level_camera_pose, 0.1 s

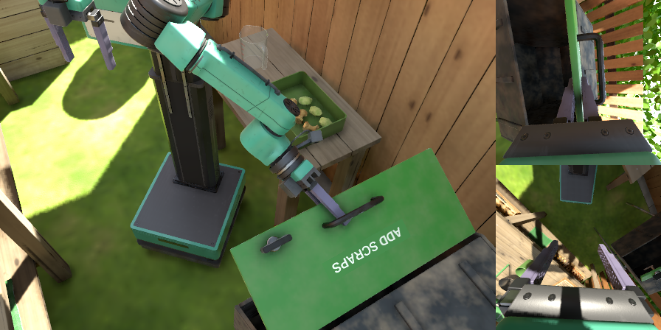R -308 495 629, 0 100 0, 96 0 -27, 80. L 185 696 387, 69 46 -56, 23 -87 -43, 11. Camera 1756, 0 80 60, 100 0 0
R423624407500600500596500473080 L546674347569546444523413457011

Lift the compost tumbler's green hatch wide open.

L545673350567553448527418450000
